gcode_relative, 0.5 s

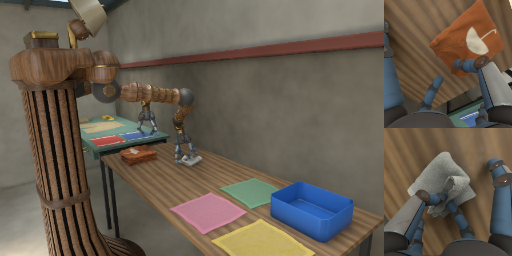R 716 -18 34, 6 -25 -97, -21 94 -26, 1, tips 0 -13 177, 116 0 177, 0 7 173, -116 0 177. L 560 251 199, 0 0 -100, -100 0 0, 45, tips 0 32 179, 146 0 158, 0 -32 179, -146 0 157. Base. Camera -379 -1419 649, 62 75 -22, 77 -64 -4

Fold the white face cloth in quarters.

T1 G91 G1 X-1.1 Y5.2 Z-0.8 A3.1 B0.7 C0.0 S0.0
T1 M100 (thumb) 0.0 -11.7 6.4
T1 M100 (index) 12.6 0.0 -6.1
T1 M100 (middle) 0.0 16.7 11.6
T1 M100 (ring) -13.3 0.0 -7.4
T2 G91 G1 X0.0 Y0.0 Z0.0 A0.0 B0.0 C0.0 S44.6
